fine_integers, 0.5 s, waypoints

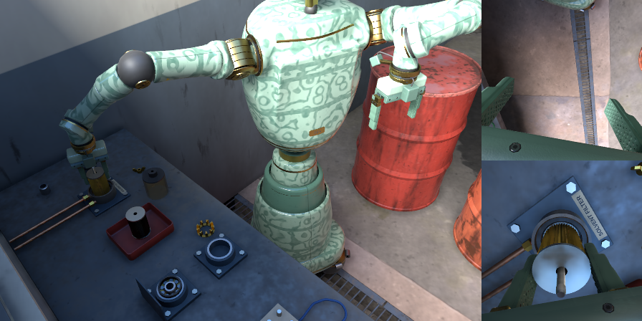R 16 -725 89, 0 0 -100, -1 100 0, 54. L 406 56 328, 0 0 -100, 0 100 0, 110. Base. Camera 1077 -598 958, -71 24 -66, 37 93 -5
1637,-72499,8897,-182,31371,-58,5410,40569,5591,32847,18,-31408,67,11000,0,0,0

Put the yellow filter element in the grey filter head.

1627,-72519,7581,-165,31363,-18,4425,40566,5537,32858,19,-31419,42,11000,2,12,-3
